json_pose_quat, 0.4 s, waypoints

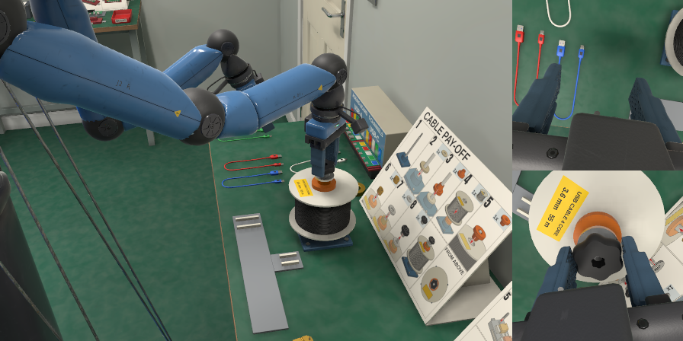R 595 95 1000, 0 0 -100, 70 71 0, 47. L 494 308 1019, 42 0 -91, 0 -100 0, 70. Base. Camera 325 -858 1630, 10 83 -54, 99 -14 -4
{"right": {"position": [0.595, 0.095, 1.000], "rotation": [0.001, -0.379, -0.926, 0.000], "gripper": 0.047}, "left": {"position": [0.494, 0.308, 1.019], "rotation": [0.000, -0.977, 0.000, -0.214], "gripper": 0.070}, "base": [0.000, 0.000, 0.000]}

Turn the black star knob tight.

{"right": {"position": [0.595, 0.095, 0.999], "rotation": [0.001, -0.727, -0.686, 0.000], "gripper": 0.043}, "left": {"position": [0.494, 0.307, 1.019], "rotation": [0.000, -0.978, 0.002, -0.210]}}
